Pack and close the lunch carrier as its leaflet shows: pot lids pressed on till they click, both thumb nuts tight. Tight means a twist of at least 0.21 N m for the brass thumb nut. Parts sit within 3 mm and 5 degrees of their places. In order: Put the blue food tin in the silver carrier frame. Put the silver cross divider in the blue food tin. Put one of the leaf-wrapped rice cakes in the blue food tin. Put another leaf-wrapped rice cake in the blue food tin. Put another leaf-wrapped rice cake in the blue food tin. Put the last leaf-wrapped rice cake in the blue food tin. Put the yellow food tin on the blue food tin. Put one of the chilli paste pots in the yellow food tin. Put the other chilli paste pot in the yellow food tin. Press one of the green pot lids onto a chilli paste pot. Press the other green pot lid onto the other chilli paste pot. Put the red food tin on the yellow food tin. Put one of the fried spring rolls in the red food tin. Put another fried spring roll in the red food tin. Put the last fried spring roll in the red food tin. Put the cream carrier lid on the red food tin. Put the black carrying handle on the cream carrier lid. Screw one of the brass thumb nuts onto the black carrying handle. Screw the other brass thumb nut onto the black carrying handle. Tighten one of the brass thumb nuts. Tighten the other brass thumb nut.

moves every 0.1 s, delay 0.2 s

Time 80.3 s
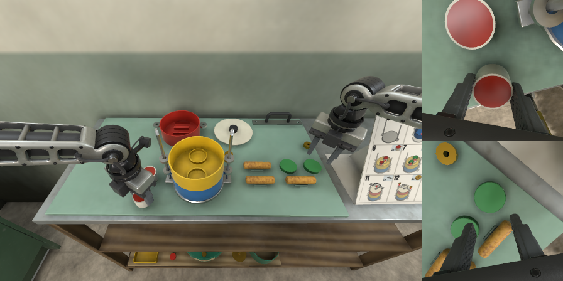C547 R579608336500600501576500435045e613539274 L450618310501600500586499450046e388536282 E500546

L513453500500497501500
L523457501500494500500e513480513
R500500500 L533463503500491500500e523481521
Re500499501 L538468505500489500500e528483524
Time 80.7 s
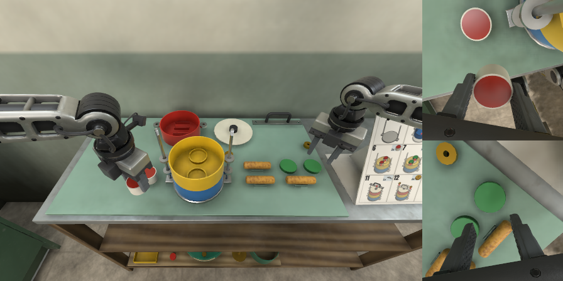C547 R579608336500600501576500435045e613538274 L454598310500600500588500453046e389528284 E500546

L540471509499487500500
L540472515500486500500
L538479523500486500500
L535486531500486500500
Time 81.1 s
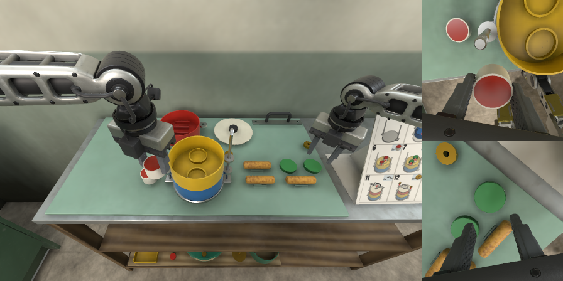C547 R579608336500600501576500435045e614538274 L472583314500600500596500471046e403521294 E500546

L529500538500486499500
L523511540500486499500
L516516534500489500500
L511514525501493500500
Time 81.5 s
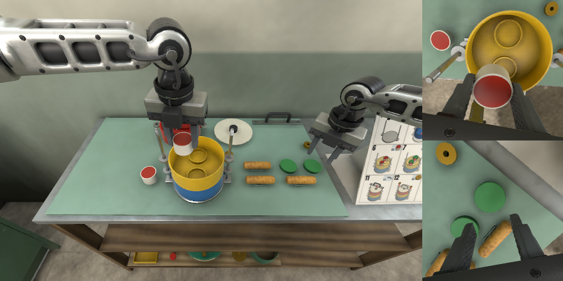C547 R579608336500600501576500435045e613538274 L485581330500600499600500492046e419521302 E500546

L505508513501496500500
L500503504
hold
hold
